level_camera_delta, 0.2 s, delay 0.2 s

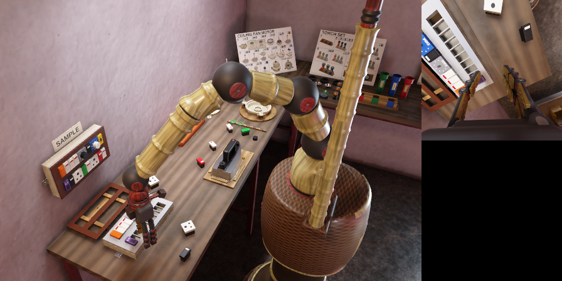R -235 1023 793, -1 100 0, 60 1 -80, 58. Base. Camera 1122, 0 61 80, 100 0 0

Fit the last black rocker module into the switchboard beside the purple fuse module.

R585495483499579499500
